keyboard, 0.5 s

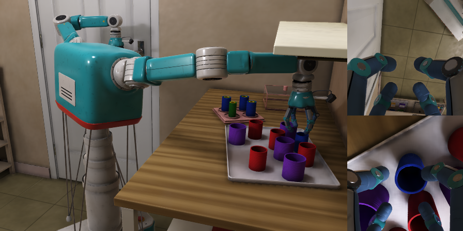R 424 388 1000, 10 99 -3, -98 9 -17, 51, tips 0 -32 124, 32 0 123, 0 32 124, -32 0 123. L -318 312 1834, -1 100 0, 59 0 -81, 31, tips 0 23 123, 22 0 123, 0 -22 123, -22 0 123. Base. Camera 474, 0 33 94, 100 -1 0

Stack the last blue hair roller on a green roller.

R> d3 f1 s8 q1 x1
